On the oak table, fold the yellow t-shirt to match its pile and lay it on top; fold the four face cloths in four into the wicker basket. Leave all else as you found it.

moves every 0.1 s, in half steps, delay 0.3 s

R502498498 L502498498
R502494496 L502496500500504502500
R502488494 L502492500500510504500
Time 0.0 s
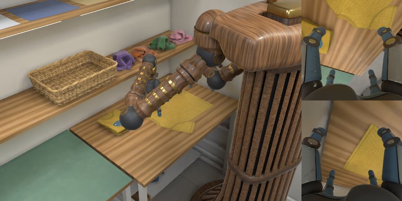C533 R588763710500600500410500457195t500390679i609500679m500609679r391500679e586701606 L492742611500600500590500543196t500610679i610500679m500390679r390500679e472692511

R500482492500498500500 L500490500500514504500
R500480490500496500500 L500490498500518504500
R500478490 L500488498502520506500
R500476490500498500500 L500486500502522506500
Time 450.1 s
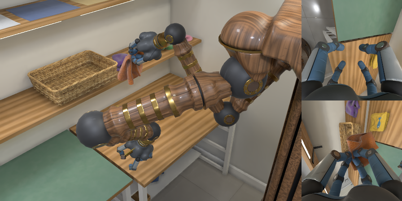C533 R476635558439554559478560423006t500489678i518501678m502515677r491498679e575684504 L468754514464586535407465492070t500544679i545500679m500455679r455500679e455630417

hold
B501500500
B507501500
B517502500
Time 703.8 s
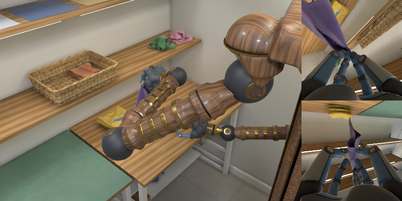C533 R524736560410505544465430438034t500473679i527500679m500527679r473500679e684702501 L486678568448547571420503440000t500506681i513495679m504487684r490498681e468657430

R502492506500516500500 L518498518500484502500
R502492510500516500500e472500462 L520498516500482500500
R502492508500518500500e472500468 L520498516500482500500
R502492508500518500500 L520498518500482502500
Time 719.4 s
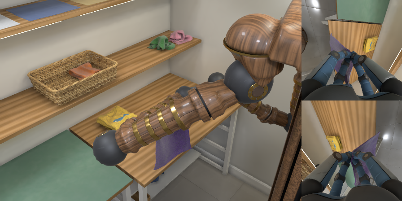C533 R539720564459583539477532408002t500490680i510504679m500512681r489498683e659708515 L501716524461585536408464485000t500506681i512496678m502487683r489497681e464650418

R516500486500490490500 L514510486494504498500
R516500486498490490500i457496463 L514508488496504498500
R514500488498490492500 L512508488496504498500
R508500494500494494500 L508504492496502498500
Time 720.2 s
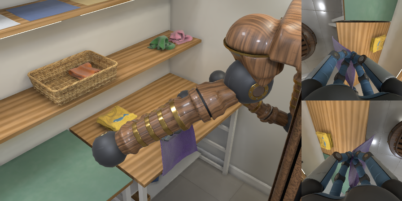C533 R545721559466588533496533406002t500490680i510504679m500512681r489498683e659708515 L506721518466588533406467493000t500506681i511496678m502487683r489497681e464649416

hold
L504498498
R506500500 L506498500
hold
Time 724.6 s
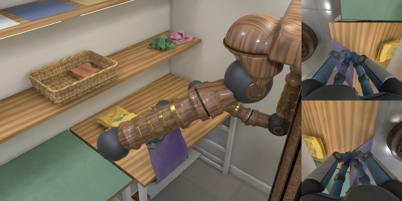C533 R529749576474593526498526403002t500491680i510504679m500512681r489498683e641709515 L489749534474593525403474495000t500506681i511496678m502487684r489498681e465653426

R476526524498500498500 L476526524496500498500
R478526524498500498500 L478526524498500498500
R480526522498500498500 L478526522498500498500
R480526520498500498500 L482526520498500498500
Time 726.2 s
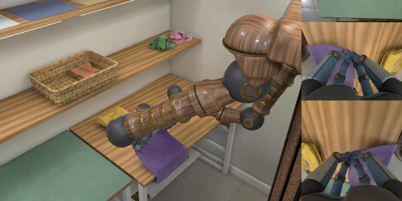C533 R511771593482597518500519402002t500491680i510504679m500512681r489498683e610703519 L471771551481597518402481496000t500506681i511496677m502487684r489498681e470657445

hold
hold
hold
hold
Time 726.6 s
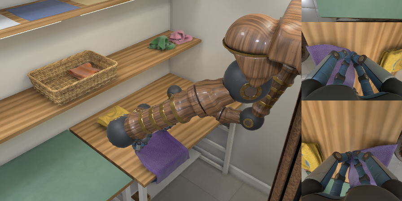C533 R512771593481596519500519402002t500491680i510504679m500512681r489498683e610703519 L471771551481596518402481496000t500506681i511496677m502487684r489498681e470657445

hold
hold
hold
hold
hold
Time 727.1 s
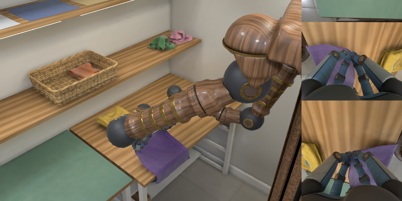C533 R511771593481596519500519402002t500491680i510504679m500512681r489498683e610703519 L471771551481596518402481496000t500506681i511496677m502487684r489498681e470657445

R498502506498500500500 L498500504498500498500
R492506510 L492504510
R488508514498500498500 L486508514498502498500
R486508518 L484510516
R482508518498500498500 L482508518498500498500
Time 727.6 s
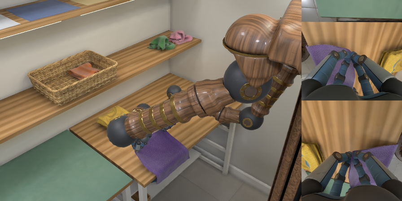C533 R511772593482597518500518402002t500491680i510504679m500512681r489498683e609703519 L470771552482597518402482496000t500506681i511496677m502487684r489498681e470657446

R480510520498500498500 L484510518
R482510520498500498500 L482510520498500498500
R482510520498500498500 L482510520498500498500
R484508520 L480508518498500500500
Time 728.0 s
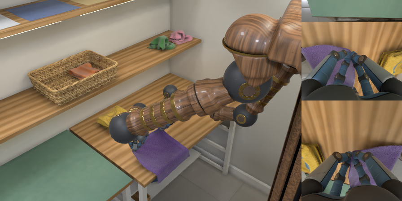C533 R507774597483597516500517401002t500491680i510504679m500512681r489498683e603700522 L466774555483597516401484497000t500506681i511496677m502487684r489498681e472657451

R484506516 L484506516498500500500
R488504514500500498500 L486504514
R490504512 L490504512
hold
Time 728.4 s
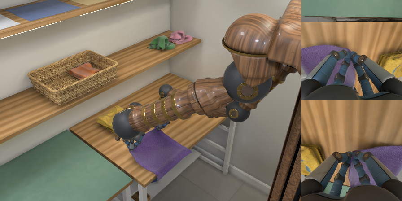C533 R502777602484598515500515401002t500491680i510504679m500512681r489498683e596696526 L462777560485598515401485497000t500506681i511496677m502487684r489498681e474658457

hold
hold
hold
R502498500
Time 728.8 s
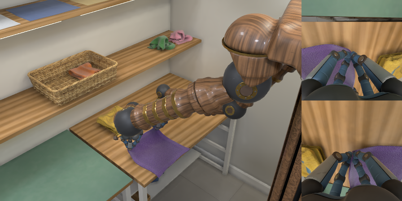C533 R500778604486598515500515401002t500491680i510504679m500512681r489498683e592694528 L460778562485598514401485497000t500506681i511496677m502487684r489498681e476658460

L500498500
R504498500 L502498500
R510494494502500504500 L508494494502500502500
R514490488506500508500 L514488488504500506500
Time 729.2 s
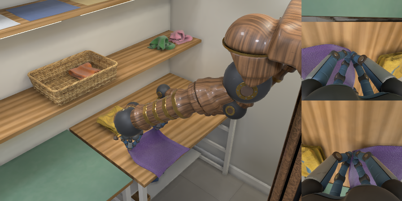C533 R500778604485598515500515401002t500491680i510504679m500512681r489498683e592694528 L460778562485598515401485497000t500506681i511496677m502487684r489498681e476658460

R520488484508500508500 L516486484506500508500e490496478
R520484482508500508500 L518486484508500508500e490498474
R522484480508500510500 L520486482508500510500e492502470
R524486480510500510500 L522486480508500510500
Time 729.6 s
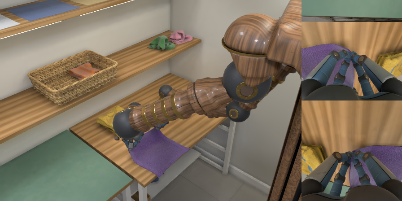C533 R502776602482597518500518402002t500491680i510504679m500512681r489498683e596696526 L461777560482597517402482497000t500506681i511496677m502487684r489498681e475658457

R528488478510500512500 L524486478510502510500
R530488476510500512500 L526488476510500510500
R534490472512500512500 L530490472510500510500
R536492470512500512500 L532490470510500512500
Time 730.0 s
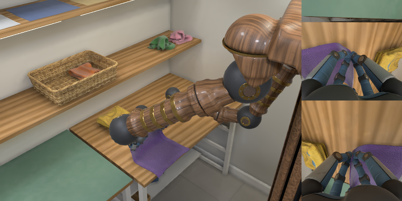C533 R506773598475594525498525403002t500491680i510504679m500512681r489498683e608702520 L465774557475594524403476495000t500506681i511496678m502487684r489498681e472658449

R538496468512498514500 L536492468510500512500
R540498468512500514500 L538494466510500512500
R542502466512500514500 L538498466510500512500
R542504466514500514500 L538504464510500512500
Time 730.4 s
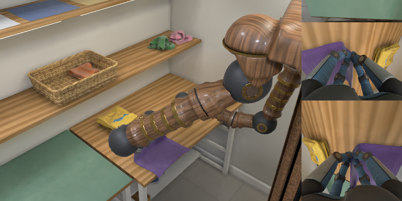C533 R513771592467588533495533406002t500491680i510504679m500512681r489498683e625707516 L471771551468589531405468493000t500506681i511495678m502487684r489497681e472662439

R542508466514500514500 L538506464510500512500
R540512466514500514500 L538508464510500512500
R538516468514500514500e572494508 L536512466510500512500
R534516472514500514500 L536516468512500512500
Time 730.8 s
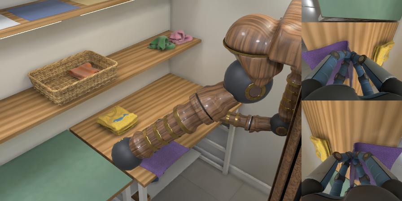C533 R521771585458581541492542410002t500491680i510504679m500512681r489498683e645709515 L479771543461584538408461490000t500506681i511495678m502487684r489497681e475667429

R532520472512500514500 L534518468510500512500
R532522472512500514500 L532520470510500510500
R532524474512500512500 L528522472510500510500
R528524476512500512500 L528522474508498510500
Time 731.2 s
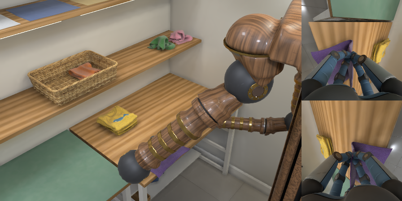C533 R528774578450571549487550414002t500491680i510504679m500512681r489498683e661708516 L487774536454577545412454487000t500506681i511495678m502487684r490497681e480673420

R526524478510500510500 L526522474506498508500
R526524480508500508500 L524524476506500506500
R524522482508500508500 L522522480506500506500
R520522482508500508500 L520520480504500506500
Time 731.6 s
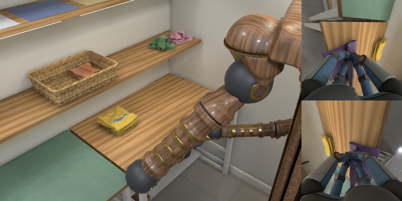C533 R534779572444562555482556419002t500491680i510504679m500512681r489498683e671706515 L492779530449570550415450483000t500506681i511495678m502487684r490497681e486679415

R518518486508500508500 L520518482504500506500
R516514488506500506500 L516516486
R510508492 L508508492502500502500
hold
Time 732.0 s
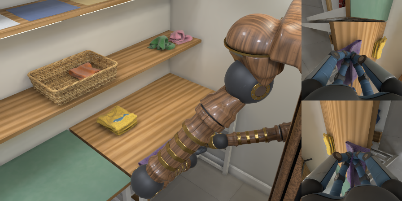C533 R538784568440555558479559422002t500491680i510504679m500512681r489498683e675705513 L497783526446566553417447482000t500506681i511495678m502487684r490497681e491682412

L502500498
hold
hold
hold
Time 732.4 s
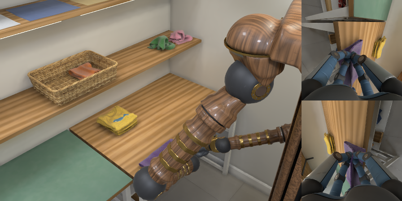C533 R540786567439553559478560423002t500491680i510504679m500512681r489498683e676705512 L498785525445564554418446481000t500506681i511495678m502487684r490497681e492684412

R502502502502500502500 L500500498
R502504502 L500504498
R502506504502500502500 L500506498
R504506504502500502500 L502506498
R504506504504500504500 L502506498
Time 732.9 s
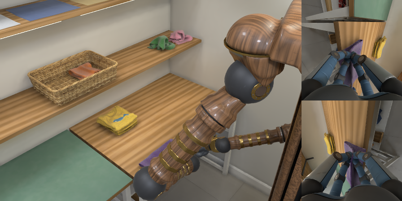C533 R540786567439553559478560423002t500491680i510504679m500512681r489498683e676705512 L498785525445564554418446481000t500506681i511495678m502487684r490497681e492684412

R504504504 L502504498
L500502498
L500500498
hold
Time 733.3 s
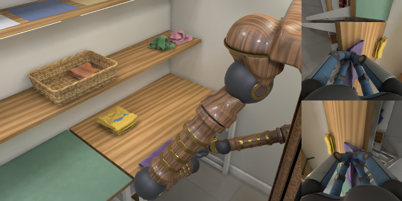C533 R540787568438551560477561424002t500491680i510504679m500512681r489498683e676705511 L498787524446564554418446481000t500506681i511495678m502487684r490497681e493684412

hold
Rt500530478i461496468m500455463r546502461 Lt500468477i463504470m498550460r543503464
Rt500512489i480496484m500476481r525502480 Lt500487490i481504485m498528478r522503482
Rt500492498i504496497m500502495r494502497 Lt500509497i503504498m498500492r497503495
Rt500484501i513496500m501512498r487502497 Lt500517498i512504501m498488496r486503498
Rt500486500i515496501m500513499r486503497 Lt500514497i513505502m496488496r486502499
Rt500489500i514497502m500513501r487503498 Lt500514498i512503503m497487499r486500501
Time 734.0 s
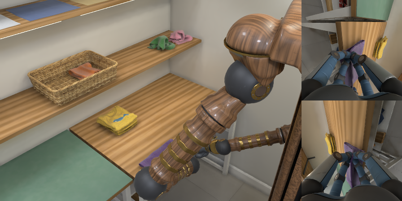C533 R540788568438550560476561424002t500490679i510504678m499512681r489498682e676705511 L499787524446565554418446481000t500506681i512495677m502487683r489497681e493684412

Rt500498500i505499502m500505501r495501500 Lt500505500i504501501m499495500r495500501
Rt500501500i500500501m500500501r500500501 Lt500501501m500500501r500500501
Rt500503500 Li498499500
hold
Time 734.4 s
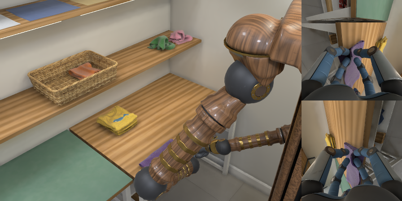C533 R540788569438550560476561425030t500475678i524500678m500524678r476500678e676705511 L498787524445564553418446481027t500523678i524501678m500476677r476500678e493684412

Rt500501500 Lt500499500
hold
hold
hold
hold
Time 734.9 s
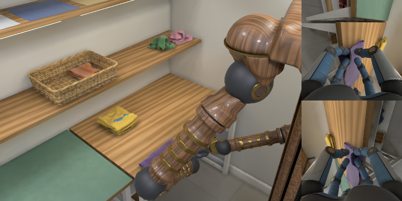C533 R540788569438550560476561425028t500476679i524500679m500524679r476500679e676705511 L498787524445564553418446481028t500524679i524500679m500476678r476500679e493684412

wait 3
R504500496 L504498496498500498500
R510498490 L512498488494500496500
R516498486 L518496482492500492500
R520498484 L520492478490500488500
R522496482 L516486480488498486500
R522496480 L512480486486498484500
R518498482 L510472494486496482500
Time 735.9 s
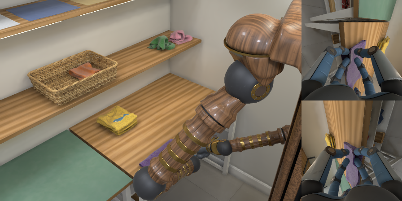C533 R542788567438550560476561425028t500476679i524500679m500524679r476500679e677705511 L500787522448568551416448483028t500524679i524500679m500476678r476500679e492683411

R518498484498502502500 L506462500488492480500
R518498486496504504500 L504458506490488480500e486486498
R514498488496504506500 L500458510492486482500e492492500
R510496490494504506500 L500462512494484482500e496496504
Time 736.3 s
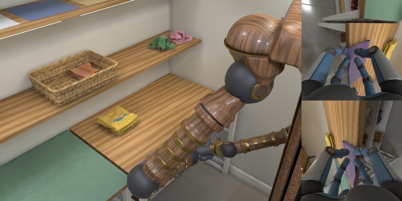C533 R546787563438550560476561425028t500476679i524500679m500524679r476500679e681704510 L503784519456578543411457486028t500524679i524500679m500476678r476500679e487679410

R508498492492506506500 L500466514496484484500e500500506
R508498494492506508500 L498472514498482484500
R506498496492508510500 L498476514498480486500
R504498496490508510500 L498480514500480488500
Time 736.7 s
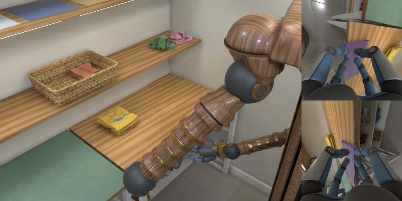C533 R549787560438550560472558423028t500476679i524500679m500524679r476500679e684703510 L504775520464587534407470479028t500524679i524500679m500476678r476500679e485677410

R504500498490506508500 L500484512502482488500
R504500498492506508500 L500486510502482488500
R502498498494506508500 L500488510502484490500
R502498498496504506500 L500492506502488494500
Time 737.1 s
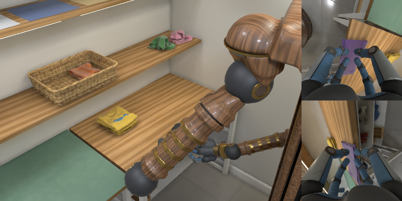C533 R549786559438550560464550421028t500476679i524500679m500524679r476500679e685702508 L504770523469591528408480466028t500524679i524500679m500476678r476500679e486678411

R502498500498502502500 L502496502
hold
hold
hold
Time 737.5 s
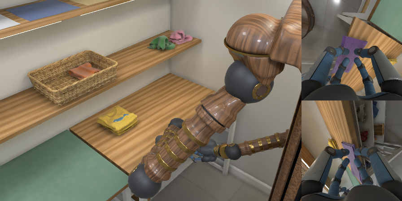C533 R550786559438550560458544421028t500476679i524500679m500524679r476500679e685702508 L503768525473593526412487455028t500524679i524500679m500476678r476500679e489680411

R502500500498502502500t500495500i505500500m500505500r495500500 L502498504500494498500t500503500i502500500m500498500r498500500
R502500498496502504500 L504496510502486496500
R502500498494502506500 L506496514502482494500t500502500i502500500
R504500500494504506500 L506494514502482494500
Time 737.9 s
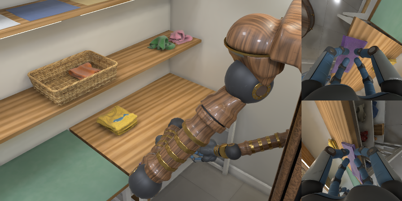C533 R550786559438550560458543420028t500476679i524500679m500524679r476500679e685702508 L503768525473593526412487454028t500524679i524500679m500476678r476500679e489681411

R504500500494504506500 L504494514502480494500
R502500498494504506500 L504496516502478492500
R502502500492504506500 L506496516500478492500
R502502500492504506500 L506494518502476492500
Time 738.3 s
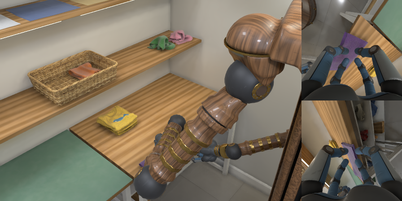C533 R550787559437550560454538420038t500471679i529500679m500529679r471500679e685702507 L504767528475594523419492442033t500526679i526500679m500474678r474500679e493684413

R504500500492506508500 L506494520502474492500
R504500498492506508500 L506494520502474492500e538528522
R502502498492504508500 L506494522502472492500
R502502498490504508500 L506494522502470492500
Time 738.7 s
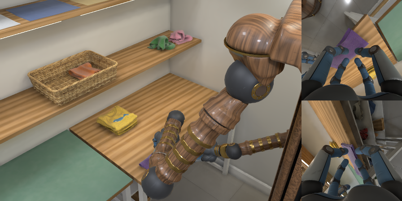C533 R550787559437550559450531419038t500471679i529500679m500529679r471500679e686702507 L505766532477595520430498428033t500526679i526500679m500474678r474500679e499689416

R502500500490506508500 L506494524502470492500
R502500500490506510500 L506494524502470492500
R502502498490506510500 L506496524502468492500
R504502498490506508500 L508496524504468492500
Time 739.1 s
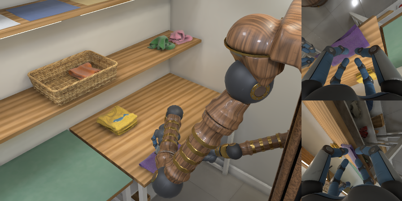C533 R551788559436551558445522420038t500471679i529500679m500529679r471500679e686702506 L506765537480597516448503415033t500526679i526500679m500474678r474500679e507695422

R504502498490506510500 L508498524504468492500
R504502498490506510500 L506496526504466492500
R504502498488508510500 L506498526502466492500
R502500498488508510500 L508500526502466492500
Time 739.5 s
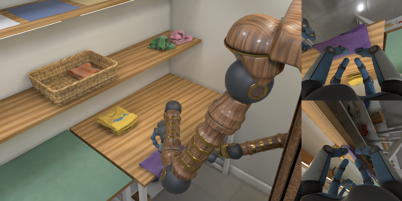C533 R551788559435551557440512421038t500471679i529500679m500529679r471500679e686702505 L507765543483598513470507405033t500526679i526500679m500474678r474500679e515699429

R502502498488506510500 L508500528504466492500
R502502498488506510500 L508500528504464492500
R504502498490506510500 L508502528504464492500
R504502496490506510500 L508504526504466492500
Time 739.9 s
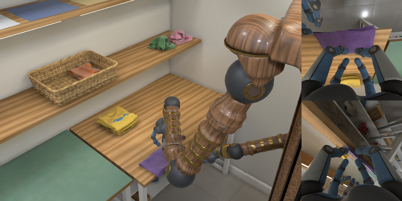C533 R551789559435551556435500424038t500471679i529500679m500529679r471500679e686702504 L509765549487599510497510401033t500526679i526500679m500474678r474500679e520700437

R504502498488508510500 L506506526502466492500
R502502498488508510500 L508506528502464492500
R502502498488506512500 L508508530502464494500
R502502498488506512500e500500502 L506508528500464494500e490484538
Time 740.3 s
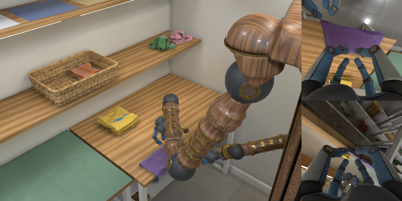C533 R552790558433550555431488428038t500471679i529500679m500529679r471500679e687701502 L511766555491599509525511404033t500526679i526500679m500474678r474500679e521699444

R504502498490508510500 L508510528498464494500
R502502498490506510500 L508510528498466494500
R502502498488506510500 L508512526498466496500
R504502498488506510500 L506510526498466496500
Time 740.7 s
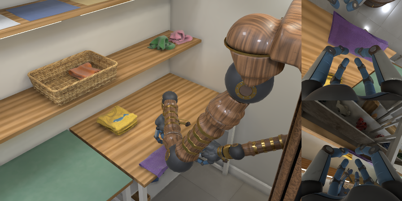C533 R552790558432550554429476434038t500471679i529500679m500529679r471500679e687701501 L512768562494600506552508415033t500526679i526500679m500474678r474500679e520697452

R504500498490506508500 L508512526498466494500
R502502498490506508500 L508512526496466494500
R502502496490506510500 L506512526496468496500
R502502498490506510500 L506512524496470496500
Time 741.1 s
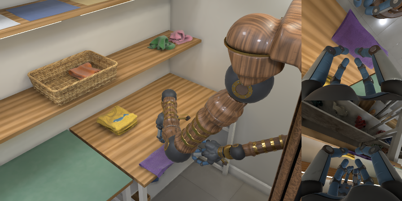C533 R553791558431549553428465440038t500471679i529500679m500529679r471500679e687701501 L514771568497600502573504431033t500526679i526500679m500474678r474500679e520694462

R502500498490506508500 L506512524496470496500
R502500498492506508500 L506512522496470496500
R502502498492506508500 L506512522496472498500
R502502498492504508500 L506512520496474498500
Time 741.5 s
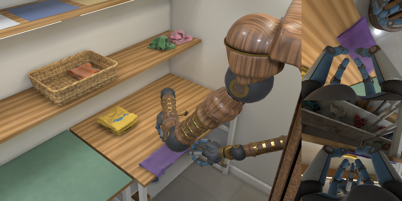C533 R553791558430549553428455447038t500471679i529500679m500529679r471500679e687701499 L515774574500600497587498451033t500526679i526500679m500474678r474500679e521689471

R500500498492504508500 L506510520496474496500
R502500498492504506500 L506510518496476496500
R502500498494504506500 L504510518496478498500
R502502498494504506500 L504510516498478498500
